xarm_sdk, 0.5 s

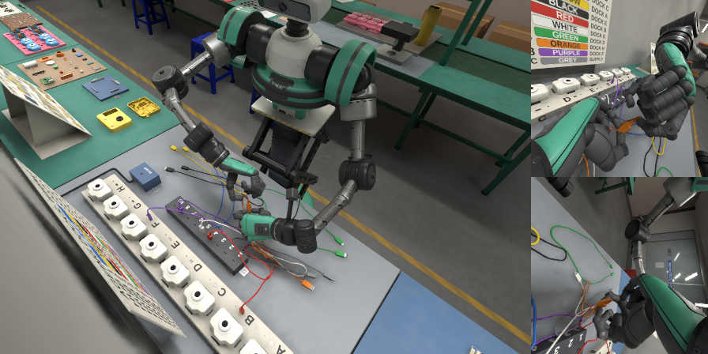R 461 134 147, 44 52 -74, -74 67 3, 13, tips 17 27 106, 18 67 108, 6 43 75, -10 40 66, -22 39 60. L 459 134 99, -55 -60 -58, -73 68 -1, 3, tips 18 -34 107, 18 -57 109, 7 -45 62, -10 -43 55, -22 -42 51. Base. Camera 860 415 796, -58 -34 -74, -56 83 6
right.set_servo_cartesian([461.3, 133.5, 147.1, 177.7, 42.6, -133.4])
right.set_gripper_position(116)
right.move_thumb(17.3, 27.1, 106.3)
right.move_index(17.6, 67.0, 107.5)
right.move_middle(6.3, 43.3, 74.5)
right.move_ring(-10.2, 39.9, 65.7)
right.move_little(-21.6, 38.7, 59.5)
left.set_servo_cartesian([459.4, 134.3, 99.0, -179.5, -54.4, -133.3])
left.set_gripper_position(22)
left.move_thumb(17.6, -33.6, 106.8)
left.move_index(18.2, -56.9, 109.4)
left.move_middle(6.6, -45.5, 62.0)
left.move_ring(-10.2, -43.1, 55.4)
left.move_little(-22.0, -41.7, 50.7)
base.move(0.0, 0.0, 0.0)

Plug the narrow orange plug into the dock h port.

right.set_servo_cartesian([458.8, 139.3, 126.1, 174.7, 43.0, -136.1])
right.set_gripper_position(117)
right.move_thumb(17.4, 26.9, 106.3)
right.move_index(17.6, 67.1, 107.5)
right.move_middle(6.3, 44.1, 74.2)
right.move_ring(-10.2, 39.9, 65.6)
right.move_little(-21.3, 38.6, 59.6)
left.set_servo_cartesian([459.5, 134.7, 98.8, -179.4, -54.4, -133.3])
left.set_gripper_position(0)
left.move_thumb(17.9, -43.8, 101.8)
left.move_index(20.3, -45.9, 103.2)
left.move_middle(6.5, -45.5, 61.9)
left.move_ring(-10.3, -43.2, 55.0)
left.move_little(-21.2, -40.8, 51.5)
base.move(0.2, 0.0, 0.0)
